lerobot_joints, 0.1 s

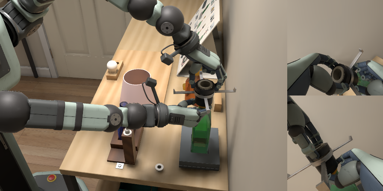R joints 90 -17 47 45 -8 24 30, 662 243 987, 25 95 -20, 97 -25 -1, 14, tips 13 21 104, 13 58 105, 5 38 53, -8 36 47. L joints 136 4 8 76 21 -22 3, 663 247 1051, 0 0 -100, -95 -31 0, 47, tips 13 -10 105, 19 -69 105, 5 -69 105, -8 -34 51. Torso joints 725. Base. Camera 829 -372 1545, -38 67 -64, 89 46 -5
{"right_j1.pos": 89.5, "right_j2.pos": -17.0, "right_j3.pos": 47.1, "right_j4.pos": 45.1, "right_j5.pos": -7.7, "right_j6.pos": 23.6, "right_j7.pos": 29.6, "right_grip.pos": 17, "right_thumb_x.pos": 12.8, "right_thumb_y.pos": 21.1, "right_thumb_z.pos": 104.1, "right_index_x.pos": 12.8, "right_index_y.pos": 57.9, "right_index_z.pos": 104.7, "right_middle_x.pos": 5.5, "right_middle_y.pos": 37.8, "right_middle_z.pos": 52.9, "right_ring_x.pos": -8.2, "right_ring_y.pos": 35.7, "right_ring_z.pos": 47.4, "left_j1.pos": 135.7, "left_j2.pos": 4.4, "left_j3.pos": 8.0, "left_j4.pos": 75.6, "left_j5.pos": 21.3, "left_j6.pos": -22.1, "left_j7.pos": 3.1, "left_grip.pos": 58, "left_thumb_x.pos": 13.2, "left_thumb_y.pos": -9.6, "left_thumb_z.pos": 104.6, "left_index_x.pos": 19.5, "left_index_y.pos": -69.0, "left_index_z.pos": 105.3, "left_middle_x.pos": 4.8, "left_middle_y.pos": -68.9, "left_middle_z.pos": 105.2, "left_ring_x.pos": -8.1, "left_ring_y.pos": -33.6, "left_ring_z.pos": 50.5, "t1.pos": 725.5, "forward.pos": 0.0, "left.pos": 0.0, "turn_left.pos": 0.0}

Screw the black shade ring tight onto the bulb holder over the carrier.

{"right_j1.pos": 89.3, "right_j2.pos": -17.1, "right_j3.pos": 47.0, "right_j4.pos": 44.6, "right_j5.pos": -7.6, "right_j6.pos": 23.2, "right_j7.pos": 29.7, "right_grip.pos": 0, "right_thumb_x.pos": 17.2, "right_thumb_y.pos": 60.2, "right_thumb_z.pos": 84.0, "right_index_x.pos": 20.5, "right_index_y.pos": 18.9, "right_index_z.pos": 82.8, "right_middle_x.pos": 5.5, "right_middle_y.pos": 37.8, "right_middle_z.pos": 52.8, "right_ring_x.pos": -8.2, "right_ring_y.pos": 34.9, "right_ring_z.pos": 48.1, "left_j1.pos": 135.3, "left_j2.pos": 13.2, "left_j3.pos": 5.5, "left_j4.pos": 74.2, "left_j5.pos": 0.8, "left_j6.pos": -25.3, "left_j7.pos": -21.0, "left_grip.pos": 40, "left_thumb_x.pos": 13.7, "left_thumb_y.pos": -29.5, "left_thumb_z.pos": 101.7, "left_index_x.pos": 18.7, "left_index_y.pos": -57.8, "left_index_z.pos": 104.2, "left_middle_x.pos": 4.9, "left_middle_y.pos": -57.6, "left_middle_z.pos": 102.9, "left_ring_x.pos": -8.1, "left_ring_y.pos": -33.6, "left_ring_z.pos": 48.5, "t1.pos": 725.4, "forward.pos": 0.0, "left.pos": 0.0, "turn_left.pos": 0.0}
